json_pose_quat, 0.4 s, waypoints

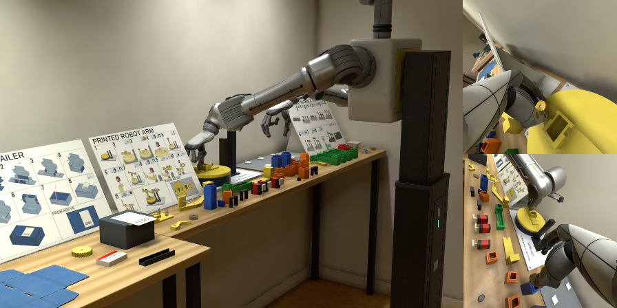R 529 -88 191, 0 0 -100, 74 67 0, 53, tips 13 16 134, 26 85 136, 7 85 136, -11 44 71. L 703 239 86, 0 -1 -100, -34 -94 1, 19, tips 16 -34 133, 26 -69 135, 7 -69 134, -11 -44 67. Base. Camera -758 2058 604, 57 -80 -20, -82 -58 0
{"right": {"position": [0.529, -0.088, 0.191], "rotation": [0.000, -0.407, -0.914, -0.001], "gripper": 0.053, "thumb": [0.013, 0.016, 0.134], "index": [0.026, 0.085, 0.136], "middle": [0.007, 0.085, 0.136], "ring": [-0.011, 0.044, 0.071]}, "left": {"position": [0.703, 0.239, 0.086], "rotation": [0.004, 0.985, -0.173, 0.000], "gripper": 0.019, "thumb": [0.016, -0.034, 0.133], "index": [0.026, -0.069, 0.135], "middle": [0.007, -0.069, 0.134], "ring": [-0.011, -0.044, 0.067]}, "base": [0.000, 0.000, 0.000]}

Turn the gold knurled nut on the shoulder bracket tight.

{"right": {"position": [0.528, -0.087, 0.192], "index": [0.026, 0.086, 0.136], "middle": [0.006, 0.086, 0.136], "ring": [-0.011, 0.044, 0.070]}, "left": {"position": [0.702, 0.240, 0.085], "rotation": [0.001, 0.865, -0.502, 0.000], "gripper": 0.004, "thumb": [0.016, -0.047, 0.130], "index": [0.024, -0.062, 0.133], "middle": [0.006, -0.064, 0.133], "ring": [-0.011, -0.045, 0.062]}}
